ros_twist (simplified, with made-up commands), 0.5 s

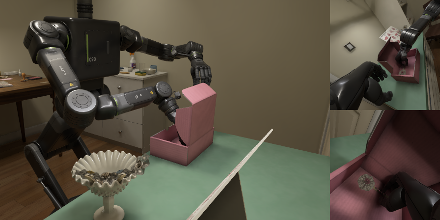R 513 6 806, 9 0 -100, 100 -1 9, 7, tips 16 31 124, 16 60 125, 6 45 63, -10 43 56, -22 42 51. L 437 234 981, 19 -24 -95, -60 74 -31, 40, tips 15 -19 124, 21 -75 125, 4 -74 125, -12 -75 122, -28 -77 109. Base. Camera 883 -808 1209, -48 83 -29, 86 51 3

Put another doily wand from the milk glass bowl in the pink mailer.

right_twist: {linear: {x: -0.094, y: -0.062, z: 0.150}, angular: {x: 0.02, y: 0.05, z: 0.07}}
right_gripper: {position: 0.005}
right_thumb: {thumb_x: 0.001, thumb_y: 0.003, thumb_z: -0.002}
right_index: {index_x: 0.000, index_y: 0.002, index_z: 0.002}
right_middle: {middle_x: 0.000, middle_y: -0.003, middle_z: 0.019}
right_ring: {ring_x: 0.000, ring_y: -0.005, ring_z: 0.013}
right_little: {little_x: 0.001, little_y: -0.005, little_z: 0.011}
left_twist: {linear: {x: 0.000, y: 0.000, z: 0.000}, angular: {x: 0.00, y: 0.00, z: 0.00}}
left_gripper: {position: 0.040}
left_thumb: {thumb_x: 0.000, thumb_y: 0.000, thumb_z: 0.000}
left_index: {index_x: 0.000, index_y: 0.000, index_z: 0.000}
left_middle: {middle_x: 0.000, middle_y: 0.000, middle_z: 0.000}
left_ring: {ring_x: 0.000, ring_y: 0.000, ring_z: 0.000}
left_little: {little_x: 0.000, little_y: 0.000, little_z: 0.000}
cmd_vel: {linear: {x: 0.000, y: 0.000}, angular: {z: 0.000}}
